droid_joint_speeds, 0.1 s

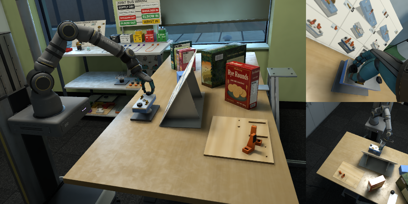R joints -52 34 -13 95 -40 42 93, 486 268 96, 0 0 -100, 93 -37 0, 29, tips 12 18 104, 20 59 106, 5 60 105. Torso joints 470. Base. Camera 892 -880 586, -29 86 -41, 96 28 -9

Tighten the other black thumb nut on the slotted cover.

[1.22, -0.23, 0.96, 0.29, 0.36, -0.94, -2.19, 0.62, 0.000, 0.000, 0.000, 0.000, 0.000, 0.000, 0.000, 0.000, 0.000, 0.000, 0.000, 0.000, 0.00]
